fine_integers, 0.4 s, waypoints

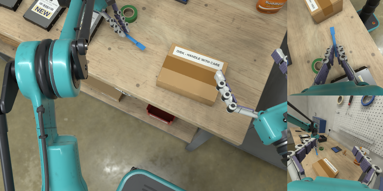R 513 36 357, 68 73 -7, 73 -68 0, 116. L 609 391 64, -13 -54 -83, -98 22 1, 9. Camera 214 112 886, 26 14 -96, 44 -90 -1
51263,3576,35720,-18048,-7932,-16836,11600,60941,39138,6440,16457,-20548,4937,878

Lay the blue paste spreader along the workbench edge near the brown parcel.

51287,3593,35712,-18042,-7929,-16841,11600,59748,37802,8984,16654,-20465,5050,0
